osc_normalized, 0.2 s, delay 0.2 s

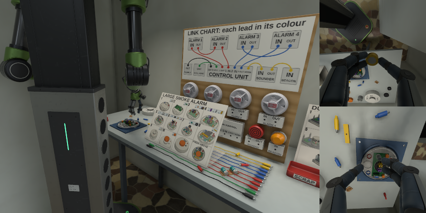R 369 -168 104, -7 3 -100, -86 50 8, 40, tips 0 -30 146, 12 28 147, -12 28 147. L 308 134 222, -2 -2 -100, 77 64 -3, 23, tips 0 21 145, 12 -20 147, -12 -19 147. Base. Camera -780 -391 474, 96 5 -27, 5 -100 1

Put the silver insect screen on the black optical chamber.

[0.265, -0.198, -0.015, 0.004, -0.016, 0.000, 0.02, 0.000, 0.000, 0.000, 0.000, 0.000, 0.000, 0.000, 0.000, 0.000, 0.000, 0.000, 0.000, 0.000, 0.000, 0.000, 0.87, 0.000, 0.000, 0.000, 0.000, 0.000, 0.000, 0.000, 0.000, 0.000, 0.000, 0.000, 0.000]
